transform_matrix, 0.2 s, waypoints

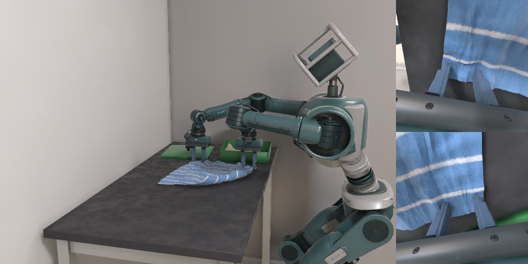R 600 -132 793, 1 1 -100, 100 -10 1, 36. L 360 -113 793, 0 -1 -100, 100 -10 0, 37. Base. Camera 95 1590 1300, 28 -94 -20, -96 -28 -1
right matrix: 0.097 0.995 0.008 0.600 0.995 -0.097 0.005 -0.132 0.006 0.008 -1.000 0.793; gripper: 0.036
left matrix: 0.096 0.995 -0.002 0.360 0.995 -0.096 -0.006 -0.113 -0.007 -0.001 -1.000 0.793; gripper: 0.037
base: 0.000 0.000 0.000

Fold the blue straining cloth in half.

right matrix: 0.096 0.995 0.006 0.598 0.995 -0.096 0.005 -0.133 0.006 0.006 -1.000 0.788; gripper: 0.030
left matrix: 0.096 0.995 -0.001 0.363 0.995 -0.096 0.000 -0.113 0.000 -0.001 -1.000 0.788; gripper: 0.032
